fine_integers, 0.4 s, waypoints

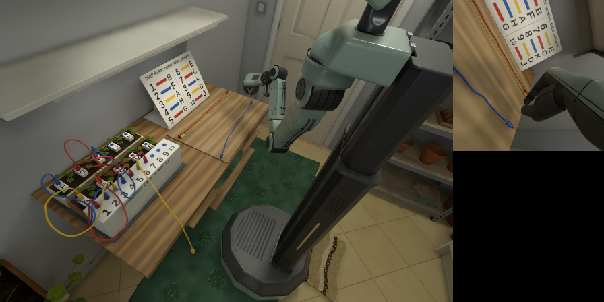R 445 -448 926, 14 -46 -88, 99 10 11, 0, tips 20 45 149, 22 68 150, 8 52 90, -13 49 80. Base. Camera 79 674 1613, 27 -64 -72, -88 -46 9
44540,-44833,92612,18314,19643,-3379,0,1981,4464,14883,2204,6765,15040,782,5247,8967,-1335,4863,7973,0,0,0

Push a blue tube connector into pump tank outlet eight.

44270,-49420,91364,17023,18852,-4675,0,1989,4436,14891,2184,6746,15092,782,5245,9045,-1334,4861,8026,13,0,2
